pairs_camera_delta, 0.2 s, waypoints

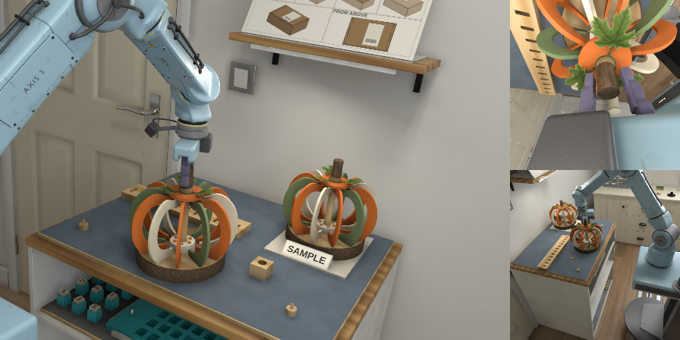R -144 9 1087, -12 93 34, -8 33 -94, 34. Base. Camera 610, 12 -93 -34

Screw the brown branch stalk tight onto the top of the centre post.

position x=-13 y=+0 z=-6 rotation rx=+6.3 ry=-49.5 rz=-18.1 | base forward=+0 left=+0 turn_left=+0.0
